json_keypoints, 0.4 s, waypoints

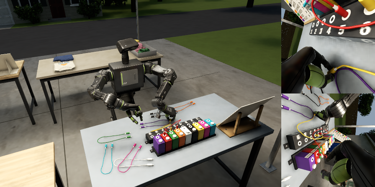R 691 -152 217, 64 27 -72, -38 92 1, 12, tips 15 28 124, 15 66 125, 7 43 74, -10 40 66, -22 39 59. L 539 174 16, -32 20 -93, -54 -84 0, 0, tips 15 -35 124, 17 -57 125, 6 -44 66, -10 -40 58, -21 -40 53. Base. Camera 1576 -479 935, -81 32 -49, 39 92 -4
{"right": {"points": [613.5, -184.4, 303.2, 696.7, -166.8, 217.1, 684.4, -137.0, 217.3], "thumb": [15.4, 27.6, 124.2], "index": [15.3, 66.5, 125.4], "middle": [6.6, 43.1, 73.6], "ring": [-10.2, 40.2, 65.9], "little": [-21.8, 38.5, 59.1]}, "left": {"points": [576.9, 150.0, 127.3, 533.6, 165.1, 15.9, 544.4, 182.1, 15.8], "thumb": [15.3, -35.3, 124.2], "index": [17.4, -57.2, 125.2], "middle": [6.4, -43.6, 66.2], "ring": [-9.5, -40.4, 58.3], "little": [-21.1, -39.8, 52.7]}, "base": [0.0, 0.0, 0.000]}

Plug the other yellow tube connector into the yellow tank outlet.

{"right": {"points": [613.6, -184.4, 303.2, 696.8, -166.7, 217.0, 684.7, -137.5, 217.1], "thumb": [15.5, 27.2, 123.2], "index": [15.1, 66.1, 125.0], "middle": [6.6, 43.2, 73.8], "ring": [-10.3, 41.1, 66.1], "little": [-21.3, 38.9, 58.3]}, "left": {"points": [577.4, 150.0, 135.1, 534.0, 165.2, 23.8, 544.9, 182.2, 23.7], "thumb": [17.1, -51.4, 118.5], "index": [19.1, -41.9, 119.3], "middle": [6.4, -44.7, 63.2], "ring": [-9.6, -41.2, 56.7], "little": [-21.0, -40.4, 51.7]}, "base": [0.4, 0.4, 0.000]}
